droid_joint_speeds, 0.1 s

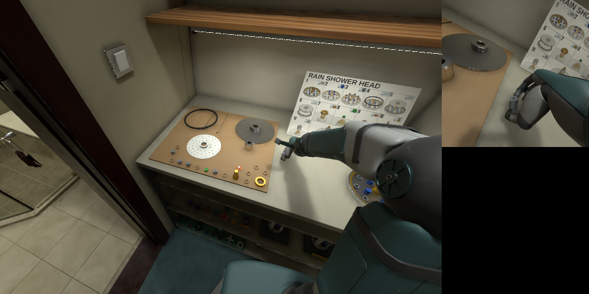R joints -2 10 124 7 23, 566 49 22, 7 24 -97, 96 -28 0, 4, tips 18 32 106, 18 59 108, 7 44 67. Torso joints 478. Base. Camera 18 193 581, 68 17 -72, 24 -97 0

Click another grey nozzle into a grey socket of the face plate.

[0.03, -0.04, 0.11, -0.19, 0.51, 0.99, 0.000, 0.000, 0.000, 0.000, 0.000, 0.000, 0.000, 0.000, 0.000, 0.000, 0.000, 0.000, 0.00]
